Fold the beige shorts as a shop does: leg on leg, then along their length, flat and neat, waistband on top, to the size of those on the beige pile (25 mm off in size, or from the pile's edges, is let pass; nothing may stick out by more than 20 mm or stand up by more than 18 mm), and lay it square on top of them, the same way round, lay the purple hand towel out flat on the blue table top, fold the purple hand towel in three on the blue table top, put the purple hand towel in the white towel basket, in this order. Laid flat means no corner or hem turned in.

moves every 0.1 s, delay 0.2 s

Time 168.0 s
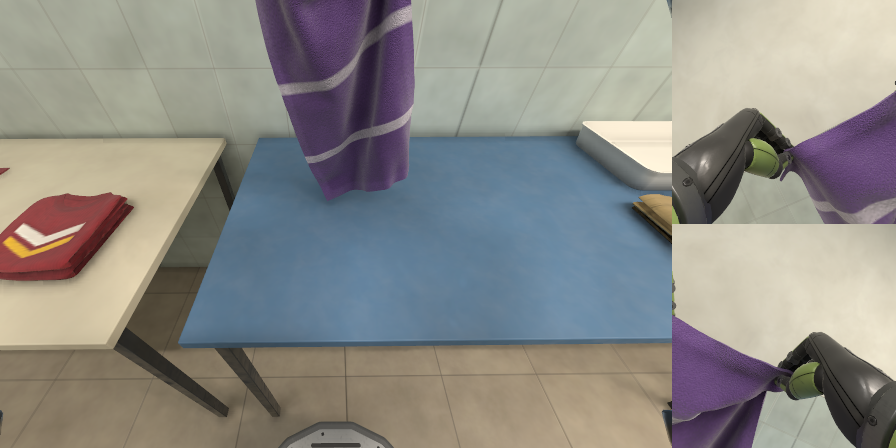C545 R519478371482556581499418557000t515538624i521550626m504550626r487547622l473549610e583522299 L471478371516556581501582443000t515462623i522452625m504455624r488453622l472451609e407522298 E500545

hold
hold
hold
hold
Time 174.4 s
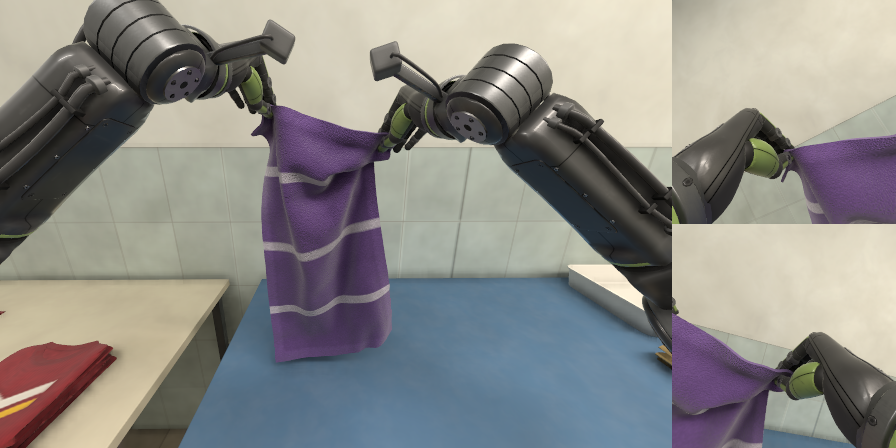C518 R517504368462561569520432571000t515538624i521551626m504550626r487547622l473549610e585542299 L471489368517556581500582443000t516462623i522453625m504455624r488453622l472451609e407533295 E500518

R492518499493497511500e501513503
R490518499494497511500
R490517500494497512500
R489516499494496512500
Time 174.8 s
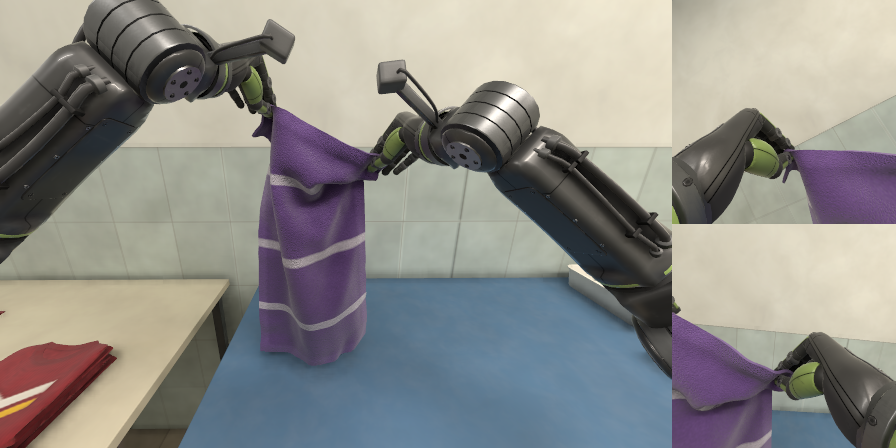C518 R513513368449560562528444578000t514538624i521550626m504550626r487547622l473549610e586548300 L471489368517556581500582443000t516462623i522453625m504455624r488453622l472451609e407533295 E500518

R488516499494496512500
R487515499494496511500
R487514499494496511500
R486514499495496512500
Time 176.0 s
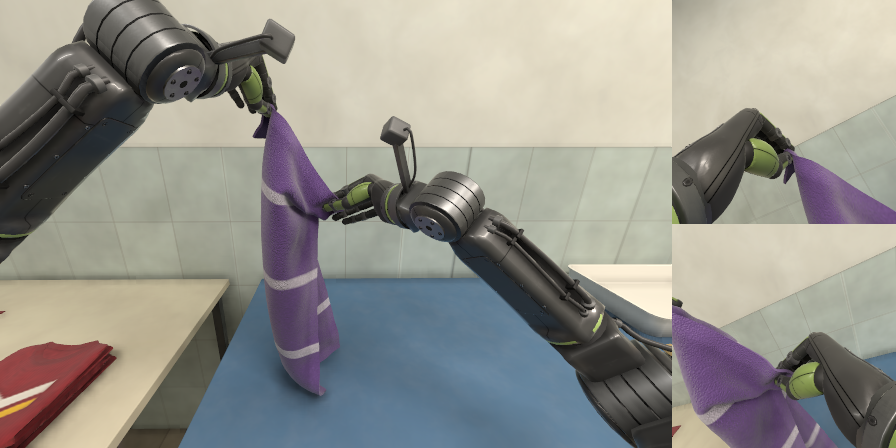C518 R494530368415537537531479593000t514539624i521550626m504550626r487547622l473549610e580569304 L471489368517556581500582443000t515462623i522453625m504455624r488453622l472451609e407533295 E500518

R494503499499498504500e496507501
R496501499499498503500
R498500499
R499499499500500501500
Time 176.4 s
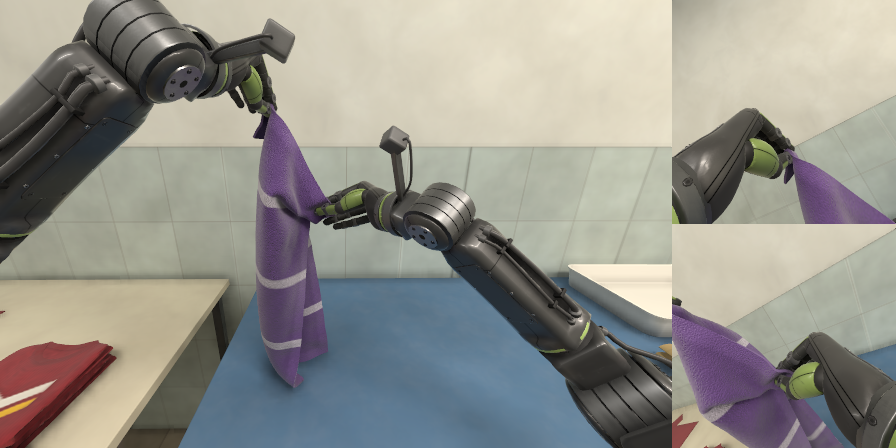C518 R491531368411532533529483594000t514539624i521550626m504550626r487547622l473549610e579571304 L471489368517556581500582443000t515462623i522453625m504455624r488453622l472451609e407533295 E500518

hold
hold
hold
hold
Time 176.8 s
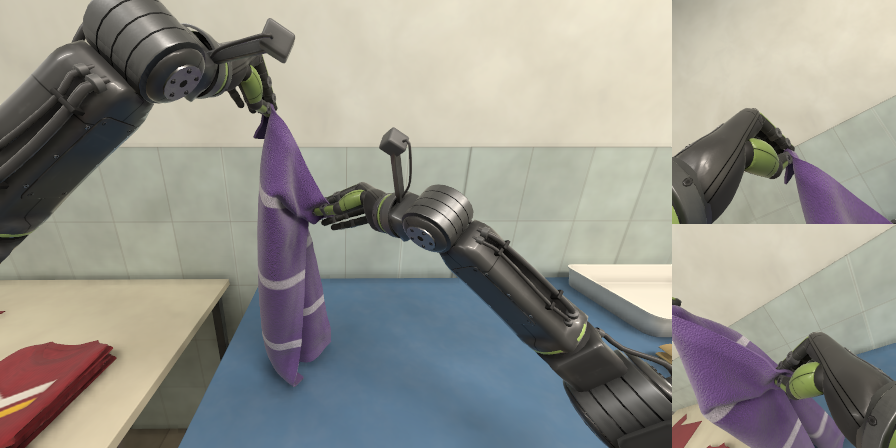C518 R491531368411531533529483594000t514539624i521550626m504550626r487547622l473549610e579572304 L471489368517556581500582443000t515462623i522453625m504455624r488453622l472451609e407533295 E500518

hold
hold
hold
hold
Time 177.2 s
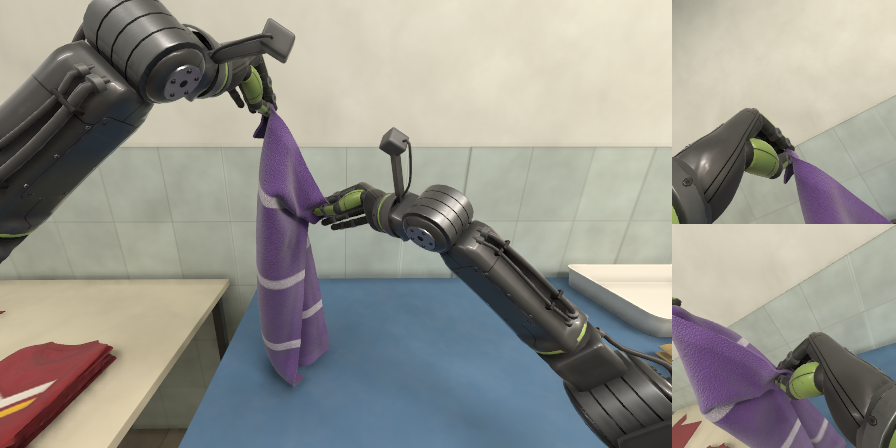C518 R491531368411531533529483594000t514539624i521550626m504550626r487547622l473549610e579572304 L471489368517556581500582443000t515462623i522453625m504455624r488453622l472451609e407533295 E500518

hold
hold
hold
hold
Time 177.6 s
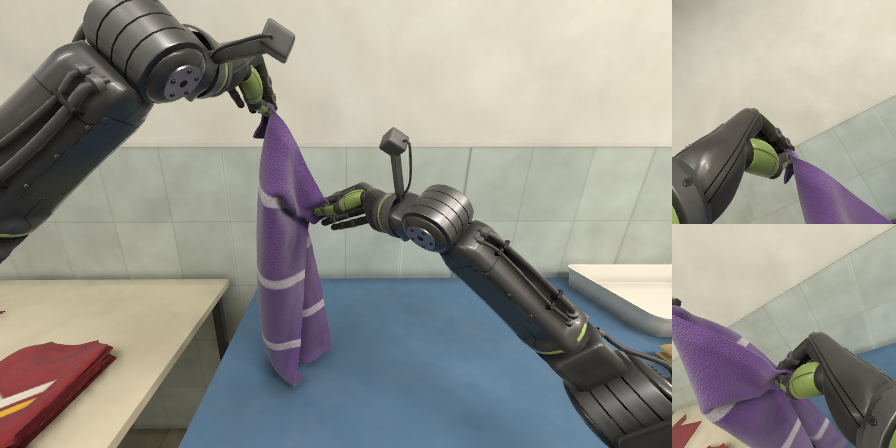C518 R491531368411531533529483594000t514539624i521550626m504550626r487547622l473549610e579572304 L471489368517556581500582443000t515462623i522453625m504455624r488453622l472451609e407533295 E500518

hold
hold
hold
hold
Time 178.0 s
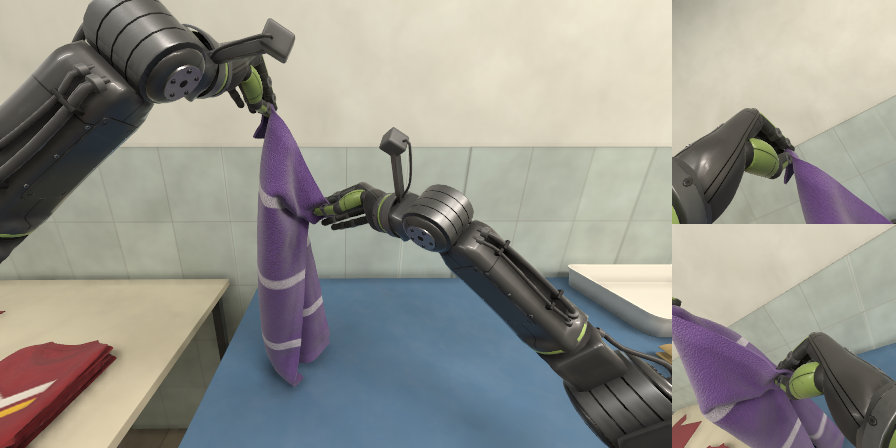C518 R491531368411531533529483594000t514539624i521550626m504550626r487547622l473549610e579572304 L471489368517556581500582443000t515462623i522453625m504455624r488453622l472451609e407533295 E500518

hold
hold
hold
hold
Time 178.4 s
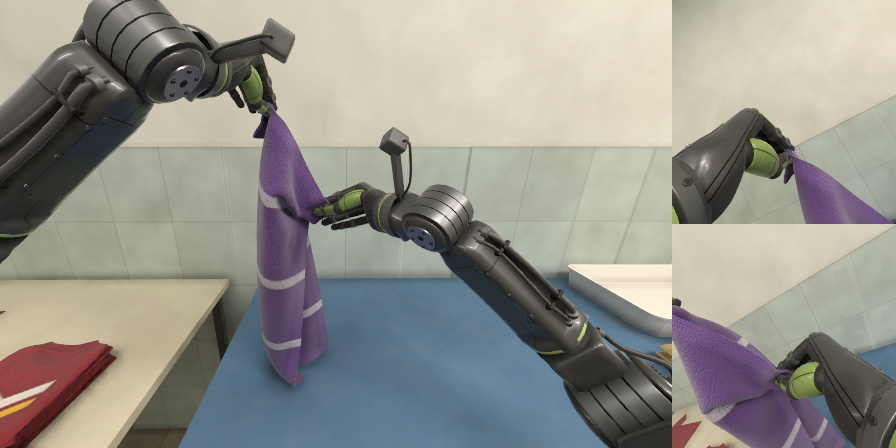C518 R491531368411531533529483594000t514539624i521550626m504550626r487547622l473549610e579572304 L471489368517556581500582443000t515462623i522453625m504455624r488453622l472451609e407533295 E500518

hold
hold
hold
hold
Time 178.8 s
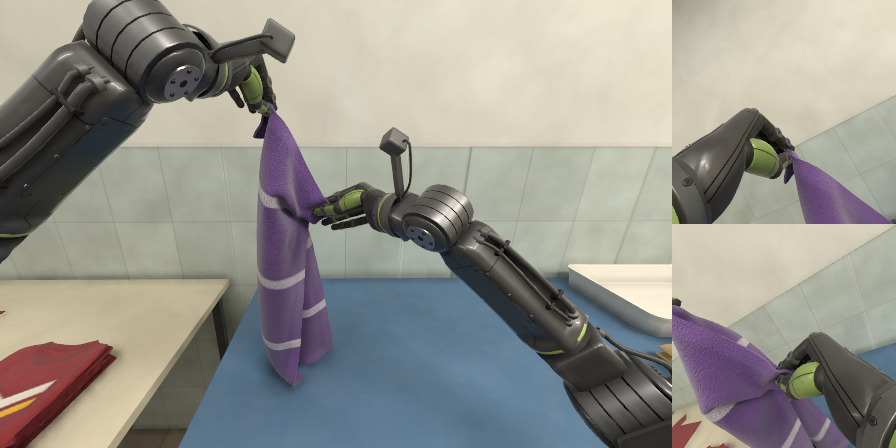C518 R491531368411531533529483594000t514539624i521550626m504550626r487547622l473549610e579572304 L471489368517556581500582443000t515462623i522453625m504455624r488453622l472451609e407533295 E500518

hold
hold
hold
hold
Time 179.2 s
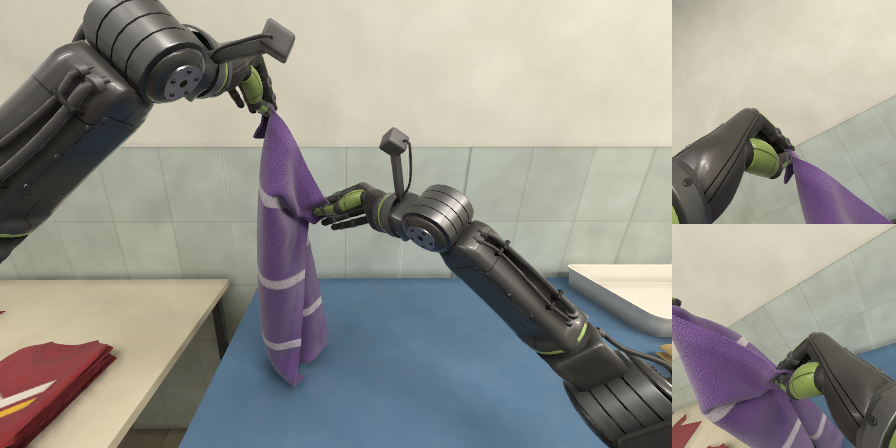C518 R491531368411531533529483594000t514539624i521550626m504550626r487547622l473549610e579572304 L471489368517556581500582443000t515462623i522453625m504455624r488453622l472451609e407533295 E500518

hold
hold
hold
hold
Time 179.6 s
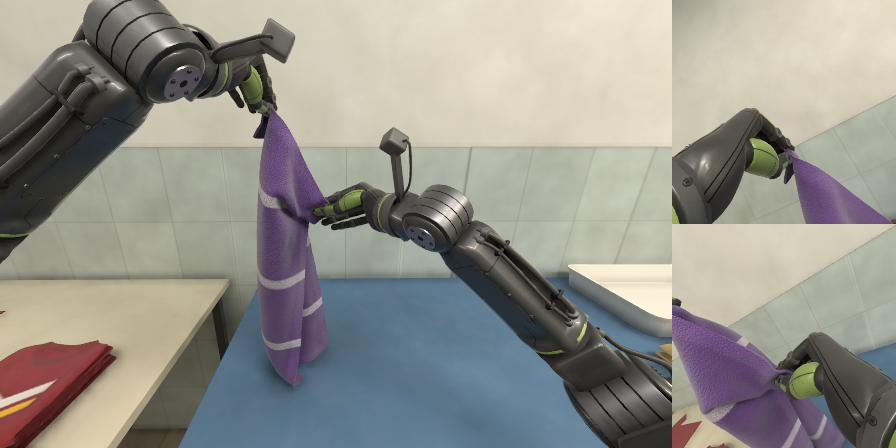C518 R491531368411531533529483594000t514539624i521550626m504550626r487547622l473549610e579572304 L471489368517556581500582443000t515462623i522453625m504455624r488453622l472451609e407533295 E500518

hold
hold
Ri497475487
Rt505529485i498484492m501494495r500506500l498505500
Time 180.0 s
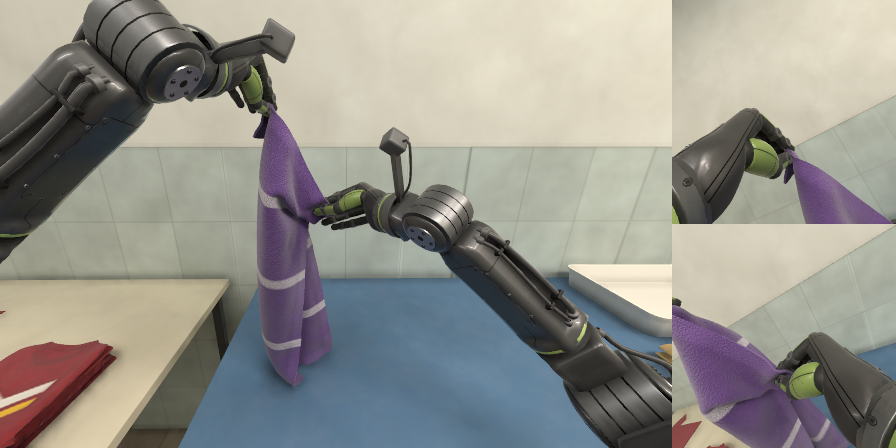C518 R491531368411531533529483594000t514539624i521550626m504550626r487547622l473549610e579572304 L471489368517556581500582443000t515462623i522453625m504455624r488453622l472451609e407533295 E500518

Rt502505497i500504499m500511500r499513501l497517501
Rt501485500i499520500m500518500r499522501l499523501
Rt500479501i499520500m500521500r500521500l501517500
Rt500478502i499519499r501513499
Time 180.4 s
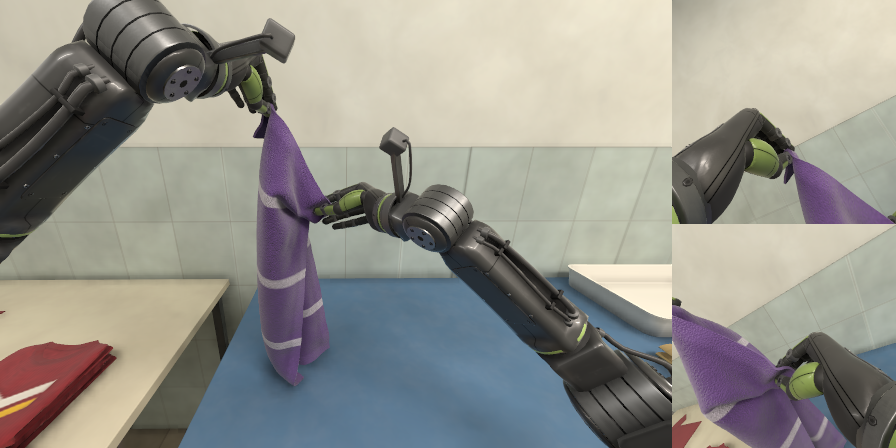C518 R491531368411531533529483594005t515538623i522558626m504559626r486559623l470564611e579572304 L471489368517556581500582443000t515462623i522453625m504455624r488453622l472451609e407533295 E500518

Rt500491500i500507499m500507499r501506499l501506499
Rt500498500m500501500
Rt500501500
Rt500501500
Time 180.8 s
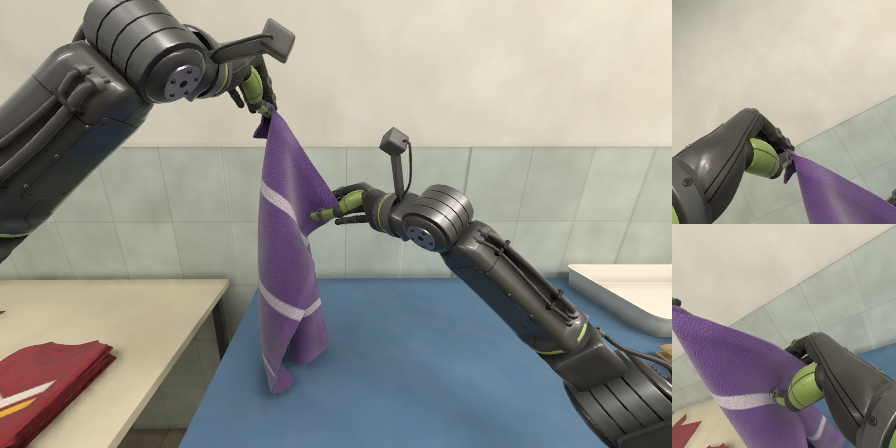C518 R491531368411531533529483594039t515520624i521574625m504573625r487573622l472575610e579572304 L471489368517556581500582443000t515462623i522453625m504455624r488453622l472451609e407533295 E500518

Rt500501500
hold
hold
hold
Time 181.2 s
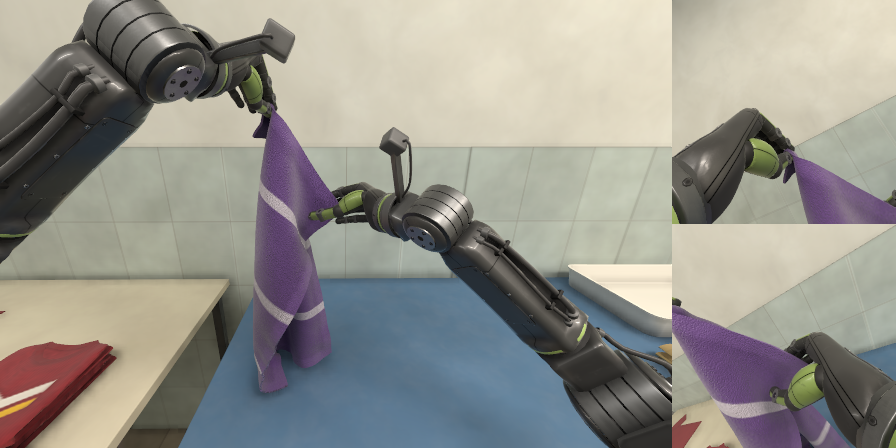C518 R491531368411531533529483594038t515520624i521574625m504573626r487573622l472576610e579572304 L471489368517556581500582443000t515462623i522453625m504455624r488453622l472451609e407533295 E500518

hold
hold
hold
hold
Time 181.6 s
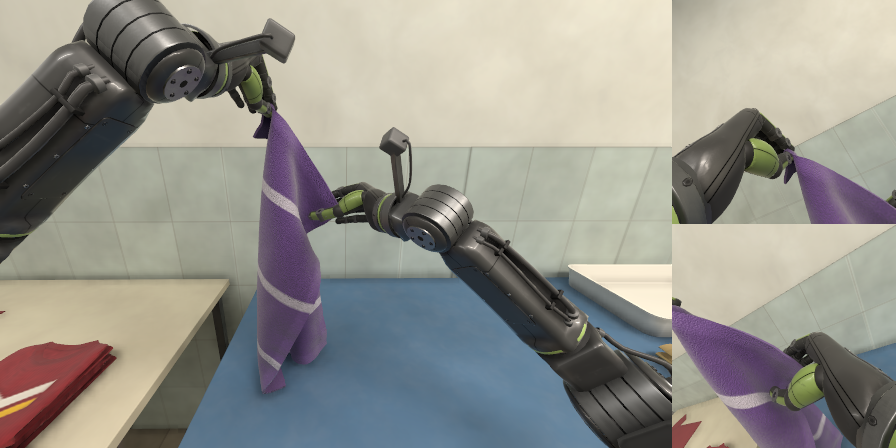C518 R491531368411531533529483594038t515520624i521574625m504573626r487573622l472576610e579572304 L471489368517556581500582443000t515462623i522453625m504455624r488453622l472451609e407533295 E500518

hold
hold
hold
hold
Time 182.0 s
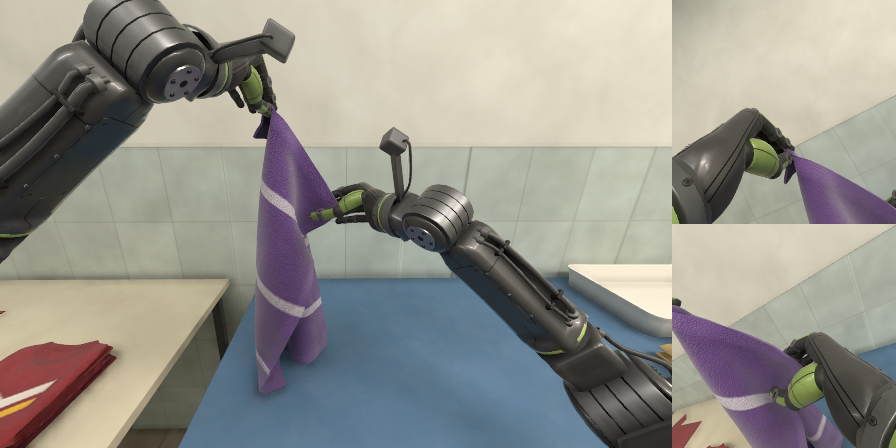C518 R491531368411531533529483594038t515520624i521574625m504573626r487573622l472576610e579572304 L471489368517556581500582443000t515462623i522453625m504455624r488453622l472451609e407533295 E500518

hold
hold
hold
hold
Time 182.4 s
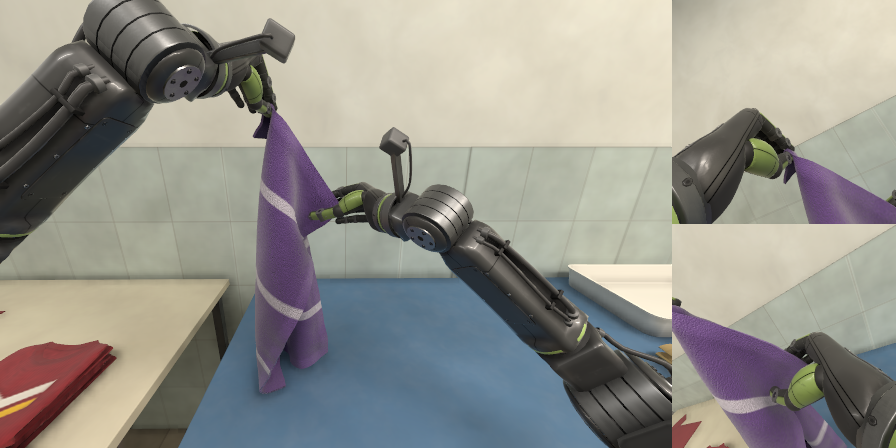C518 R491531368411531533529483594038t515520624i521574625m504573626r487573622l472576610e579572304 L471489368517556581500582443000t515462623i522453625m504455624r488453622l472451609e407533295 E500518

hold
hold
hold
hold
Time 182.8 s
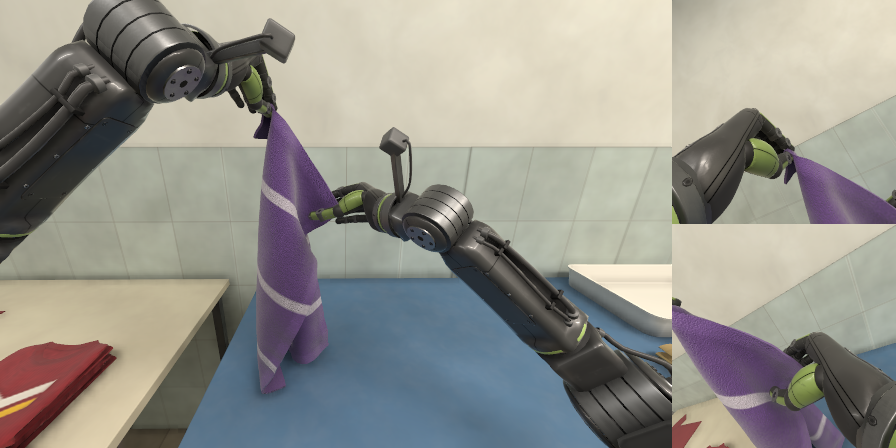C518 R491531368411531533529483594038t515520624i521574625m504573626r487573622l472576610e579572304 L471489368517556581500582443000t515462623i522453625m504455624r488453622l472451609e407533295 E500518

hold
hold
hold
hold
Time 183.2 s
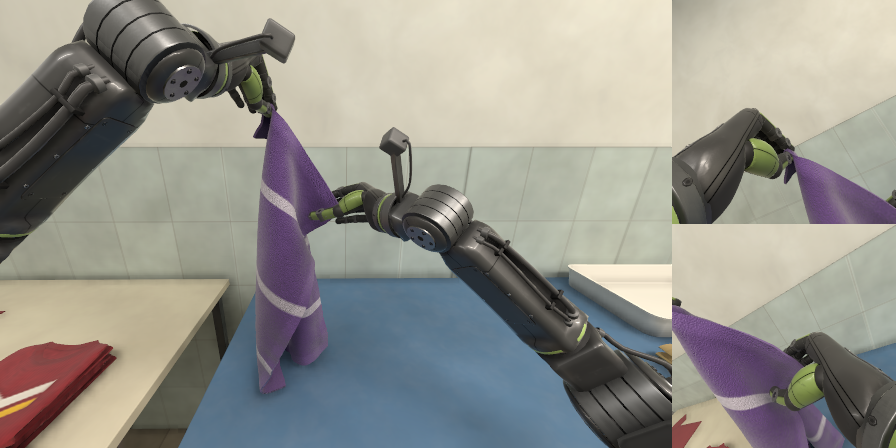C518 R491531368411531533529483594038t515520624i521574625m504573626r487573622l472576610e579572304 L471489368517556581500582443000t515462623i522453625m504455624r488453622l472451609e407533295 E500518

hold
hold
hold
hold
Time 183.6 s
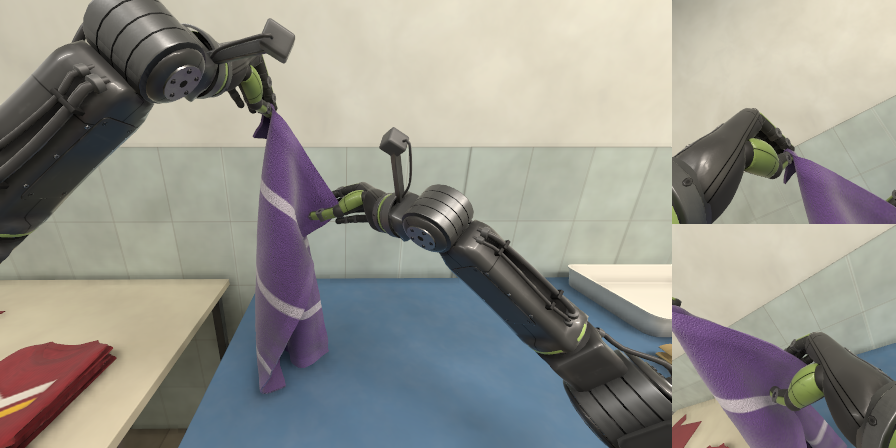C518 R491531368411531533529483594038t515520624i521574625m504573626r487573622l472576610e579572304 L471489368517556581500582443000t515462623i522453625m504455624r488453622l472451609e407533295 E500518

hold
hold
hold
hold
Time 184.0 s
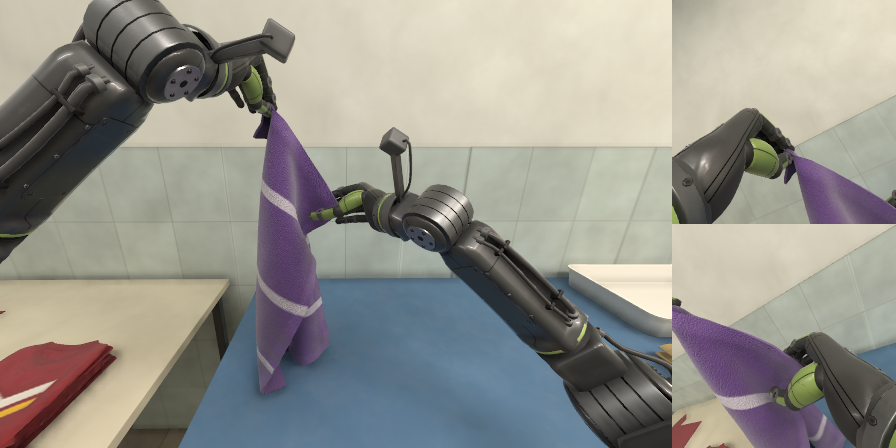C518 R491531368411531533529483594038t515520624i521574625m504573626r487573622l472576610e579572304 L471489368517556581500582443000t515462623i522453625m504455624r488453622l472451609e407533295 E500518

hold
hold
hold
hold
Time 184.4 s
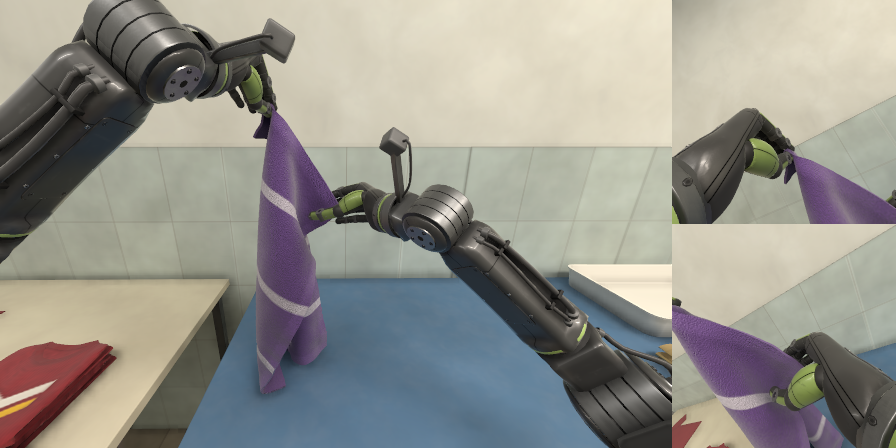C518 R491531368411531533529483594038t515520624i521574625m504573626r487573622l472576610e579572304 L471489368517556581500582443000t515462623i522453625m504455624r488453622l472451609e407533295 E500518

hold
hold
hold
hold
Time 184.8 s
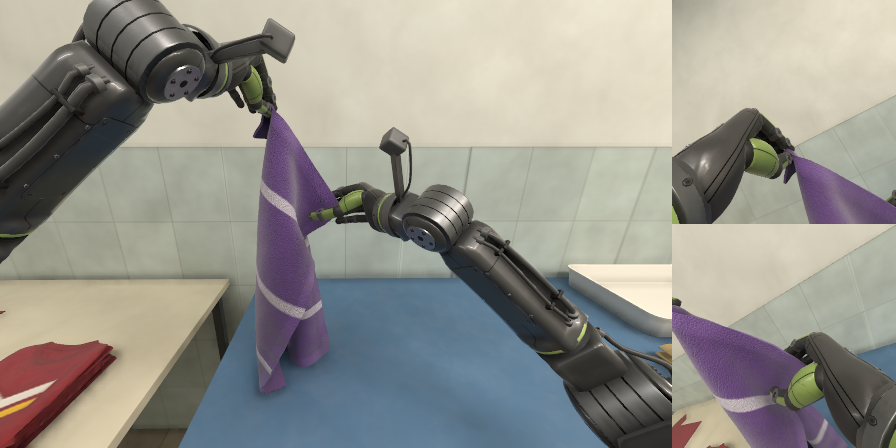C518 R491531368411531533529483594038t515520624i521574625m504573626r487573622l472576610e579572304 L471489368517556581500582443000t515462623i522453625m504455624r488453622l472451609e407533295 E500518

hold
hold
hold
hold
